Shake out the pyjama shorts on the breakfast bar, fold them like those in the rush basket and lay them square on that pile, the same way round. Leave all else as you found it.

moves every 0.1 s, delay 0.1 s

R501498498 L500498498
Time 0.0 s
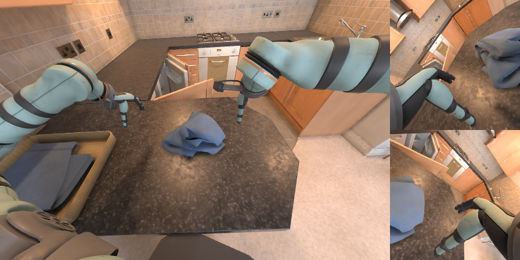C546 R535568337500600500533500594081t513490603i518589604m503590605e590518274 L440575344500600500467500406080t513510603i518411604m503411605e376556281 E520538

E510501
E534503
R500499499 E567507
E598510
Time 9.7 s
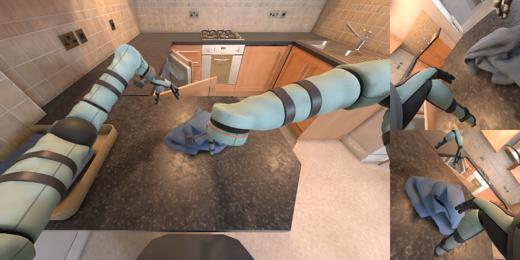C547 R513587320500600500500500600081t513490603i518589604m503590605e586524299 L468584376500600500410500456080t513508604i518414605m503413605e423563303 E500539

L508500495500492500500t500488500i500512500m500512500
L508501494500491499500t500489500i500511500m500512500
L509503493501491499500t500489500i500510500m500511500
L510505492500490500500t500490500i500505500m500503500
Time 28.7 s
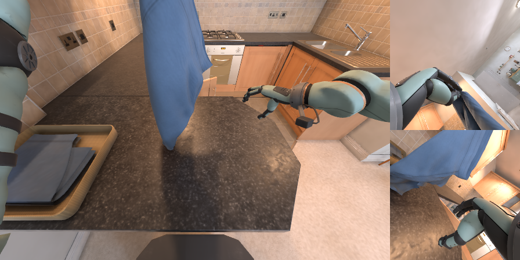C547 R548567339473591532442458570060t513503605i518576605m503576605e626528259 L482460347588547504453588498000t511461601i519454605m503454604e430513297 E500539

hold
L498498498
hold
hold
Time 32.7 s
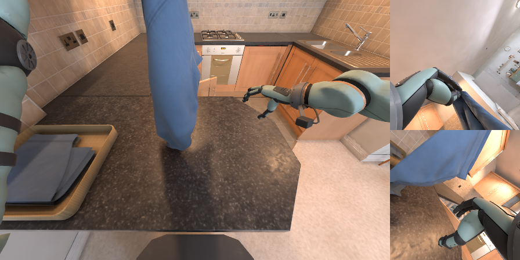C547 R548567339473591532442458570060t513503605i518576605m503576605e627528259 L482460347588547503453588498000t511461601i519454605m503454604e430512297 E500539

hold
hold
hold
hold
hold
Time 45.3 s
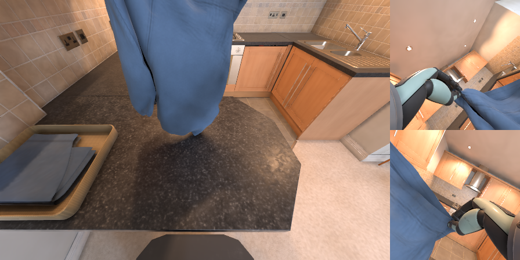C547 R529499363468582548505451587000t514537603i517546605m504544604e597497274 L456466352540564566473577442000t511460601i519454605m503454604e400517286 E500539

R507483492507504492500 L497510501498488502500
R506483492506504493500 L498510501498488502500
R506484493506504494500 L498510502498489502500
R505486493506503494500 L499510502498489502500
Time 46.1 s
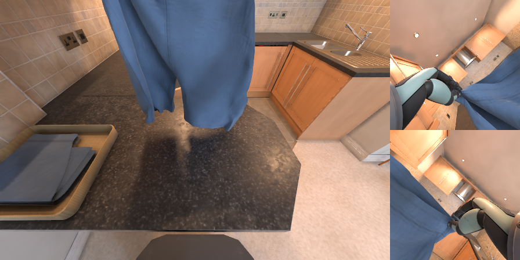C547 R534488359489576564503436577000t514537603i517546605m504544604e595491268 L454476355513569571491572432000t511460601i519453605m503454603e399516285 E500539

R502490495504502496500 L501506500499493501500
R501491495504502496500 L501506500499493501500
R501491495503502497500 L501505500499494501500
R501492495503502497500 L501505500499495501500
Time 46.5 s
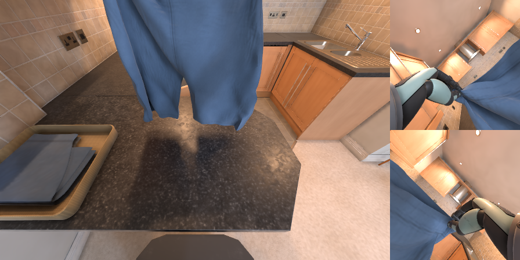C547 R535484357496573568501432573000t514537603i517546605m504544604e594490267 L454480356505570571496571430000t511460601i519453605m503455603e400515285 E500539

R500493496503502497500 L501505500499495501500
R500494496502501498500 L501503500500496501500
R500496497501500499500
hold
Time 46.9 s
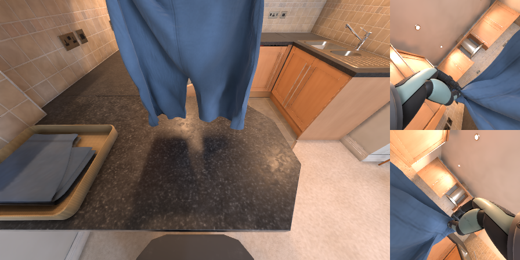C547 R535482356500571571500429571000t514537603i517546605m504544604e594489266 L454482357499571571500571429000t511460601i519453605m503455603e401515286 E500539

hold
hold
hold
hold
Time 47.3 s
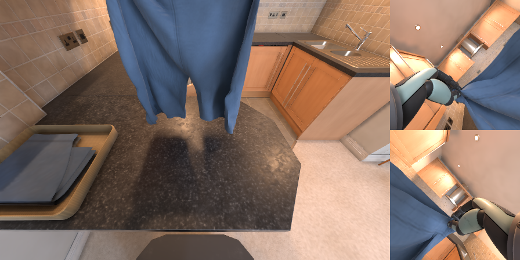C547 R535482356500571571500429571000t514537603i517546605m504544604e594489266 L454482357499571571500571429000t511460601i519453605m503455603e401515286 E500539

hold
hold
hold
hold
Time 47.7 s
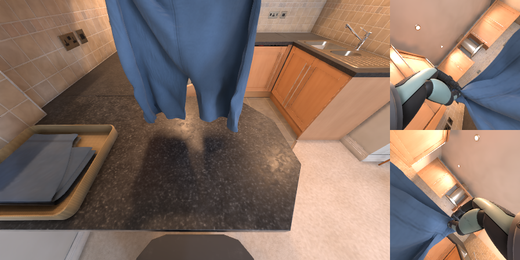C547 R535482356500571571500429571000t514537603i517546605m504544604e594489266 L454482357499571571500571429000t511460601i519453605m503455603e401515286 E500539

hold
hold
hold
hold
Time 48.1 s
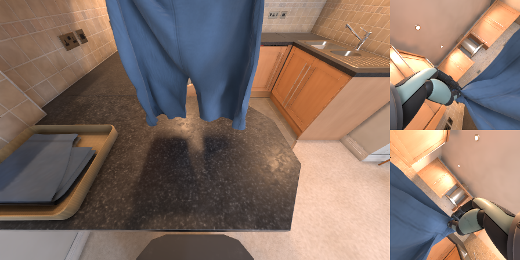C547 R535482356500571571500429571000t514537603i517546605m504544604e594489266 L454482357499571571500571429000t511460601i519453605m503455603e401515286 E500539

hold
hold
hold
hold
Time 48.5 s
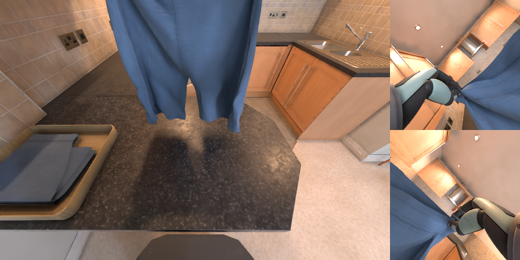C547 R535482356500571571500429571000t514537603i517546605m504544604e594489266 L454482357499571571500571429000t511460601i519453605m503455603e401515286 E500539

hold
hold
hold
hold
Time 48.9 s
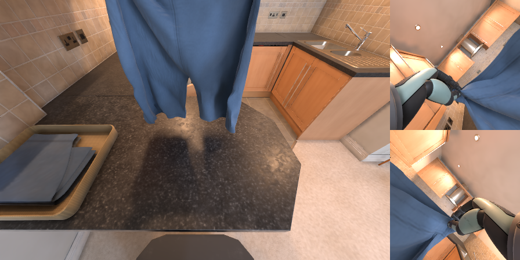C547 R535482356500571571500429571000t514537603i517546605m504544604e594489266 L454482357499571571500571429000t511460601i519453605m503455603e401515286 E500539

hold
hold
hold
hold
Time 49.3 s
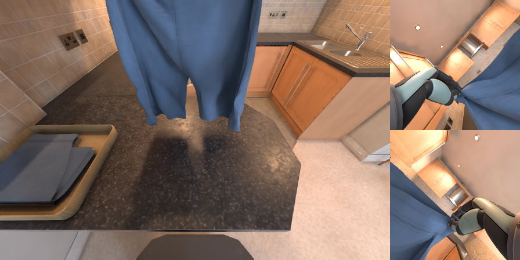C547 R535482356500571571500429571000t514537603i517546605m504544604e594489266 L454482357499571571500571429000t511460601i519453605m503455603e401515286 E500539

hold
hold
hold
hold
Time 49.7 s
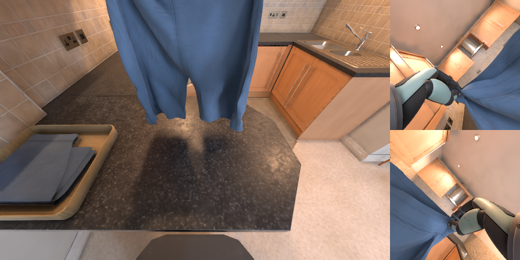C547 R535482356500571571500429571000t514537603i517546605m504544604e594489266 L454482357499571571500571429000t511460601i519453605m503455603e401515286 E500539

hold
hold
R502490498497500500500 L499491498497500500500
R504481498495500500500 L497482498494500500500
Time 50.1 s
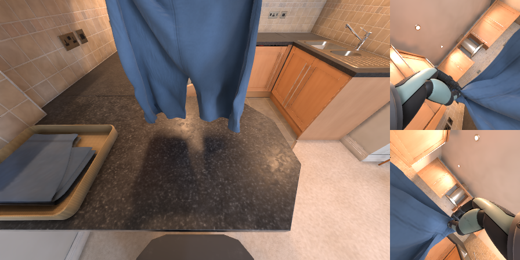C547 R535482356500571571500429571000t514537603i517546605m504544604e594489266 L454482357499571571500571429000t511460601i519453605m503455603e401515286 E500539

R506471496495500500500 L496471496494500500500
R506463494496500500500 L496462494496500500500
R504461492500500500500 L497461492500499500500
R502473495501501500500 L498473495501499500500
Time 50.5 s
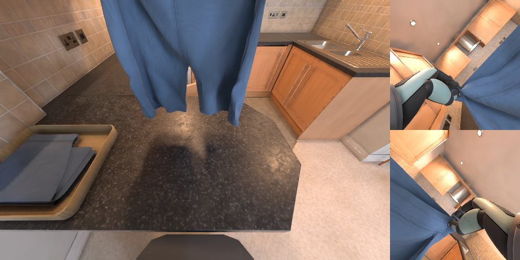C547 R537468355500576565499435576000t514537603i517546605m504544604e587485265 L453469356500577564499564423000t511460601i519453605m503455603e410505285 E500539

R502523511491501500500 L498524511492499500500
R502570526481500500500 L498570525482499500500
R501559521485500500500 L498559521485500500500
R502515503496500500500 L498515504496500500500
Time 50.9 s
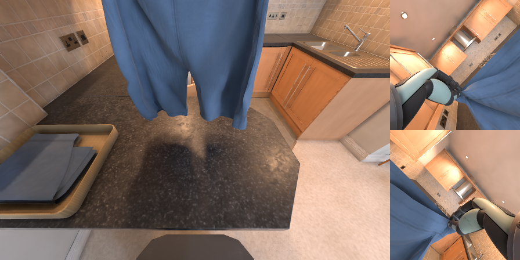C547 R537483361500586552499448586000t514538602i517546605m504544604e587488272 L453484362500586552500552414000t511460601i519454605m503454603e409511289 E500539

R502455480511500500500 L498455480511499500500
R502417466521501500500 L499417466520499500500
R502437471516501500500 L500437471516500500500
R502484492505500500500 L499484492505500501500
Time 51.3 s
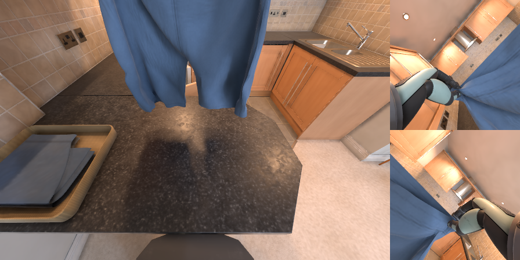C547 R537463353500576565500435576000t514538603i517546605m504544604e585483264 L453464354500576564500564424000t511460601i519453605m503454603e412503284 E500539

R502543522490500500500 L498543521490499501500e492516507
R502581538480500500500 L498581537480499500500e487527512
R501561525485500500500 L498561525484499500500
R501513500496501500500 L498513501496499500500
